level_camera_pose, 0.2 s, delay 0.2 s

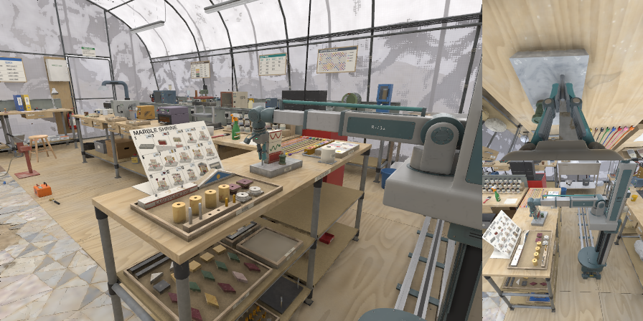R 111 347 1311, 14 98 14, -70 0 71, 9. Base. Camera 1294, 0 27 96, 100 0 0
R528587578514598514430500571009 B500500500

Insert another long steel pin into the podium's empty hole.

R528590578514598514430500571000
